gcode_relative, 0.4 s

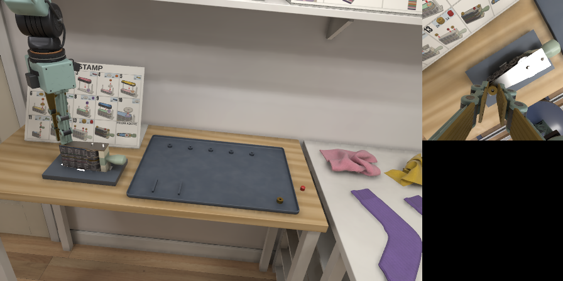R 698 73 131, 0 0 -100, -64 -77 0, 19. Base. Camera -104 -395 644, 86 1 -52, 6 -100 8

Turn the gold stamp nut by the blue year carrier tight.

G91 G1 X0.0 Y0.0 Z0.0 A0.0 B0.0 C-34.9 S13.6
